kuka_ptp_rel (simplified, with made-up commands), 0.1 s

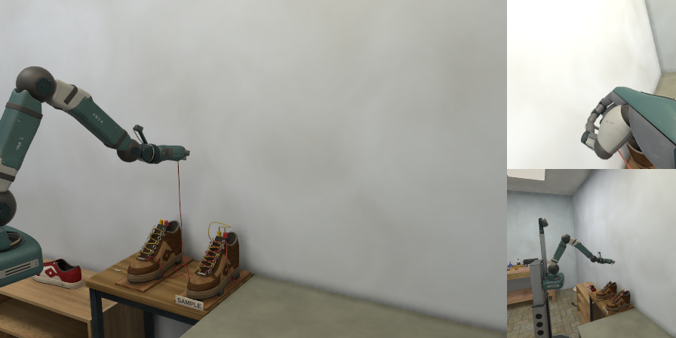R joints 3 19 115 -28 76, 712 -3 455, 76 54 -37, 59 -81 2, 0, tips 18 38 106, 19 52 108, 7 44 65. Torso joints 750. Camera -510 -1370 876, 74 62 -25, 64 -77 0

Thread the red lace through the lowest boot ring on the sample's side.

PTP_REL {A1 -0.04, A2 3.11, A3 0.22, A4 -2.27, A5 -2.29}
